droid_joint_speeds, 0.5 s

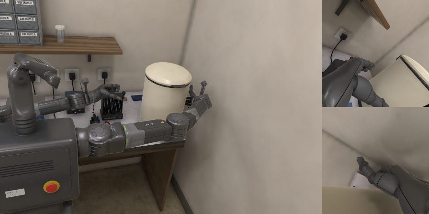R joints 110 89 -104 40 143 -52 37, 461 -779 940, 78 54 -32, 37 -81 -46, 7, tips 95 67 76, 21 88 125, 4 89 125, -12 90 122, -33 115 95. L joints 83 -15 -80 77 10 -29 147, 452 -393 1009, -18 -98 -10, -98 18 0, 96, tips 15 12 123, 21 -106 124, 4 -106 125, -13 -107 122, -28 -104 102. Torso joints 183. Camera -642 -104 1683, 75 -38 -54, -35 -92 15

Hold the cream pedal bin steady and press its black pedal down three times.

[0.02, 0.15, 0.07, 0.32, -0.21, 0.10, 0.18, 0.93, -0.004, 0.002, 0.002, 0.000, 0.000, 0.000, 0.000, 0.000, 0.000, 0.000, 0.000, 0.000, 0.000, 0.000, 0.000, 0.00, 0.00, 0.00, 0.00, 0.00, 0.00, 0.00, 0.00, 0.000, 0.000, 0.000, 0.000, 0.000, 0.000, 0.000, 0.000, 0.000, 0.000, 0.000, 0.000, 0.000, 0.000, 0.000, 0.000]
